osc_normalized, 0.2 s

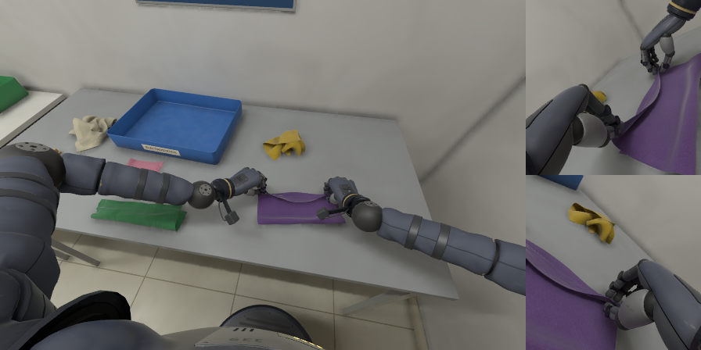R 551 -141 22, 30 8 -95, 92 24 31, 8, tips 16 38 123, 21 59 124, 4 61 125, -13 58 122, -28 60 109. L 507 80 57, 30 -37 -88, -68 57 -47, 0, tips 13 -43 124, 22 -46 124, 4 -49 126, -13 -47 121, -28 -49 109. Base. Head 10 52. Camera 124 13 642, 60 11 -79, 17 -98 0

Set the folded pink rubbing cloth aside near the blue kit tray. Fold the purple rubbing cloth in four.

[0.000, 0.000, 0.000, 0.000, 0.000, 0.000, 0.99, 0.002, 0.043, -0.008, 0.001, -0.015, -0.002, 0.000, -0.015, -0.002, 0.000, 0.000, 0.000, 0.000, 0.000, 0.000, 0.000, 0.000, 0.000, 0.000, 0.000, 0.000, 1.00, 0.000, 0.000, 0.000, 0.000, 0.000, 0.000, 0.000, 0.000, 0.000, 0.000, 0.000, 0.000, 0.000, 0.000, 0.000, 0.000, 0.000, 0.000, 0.000, 0.000]
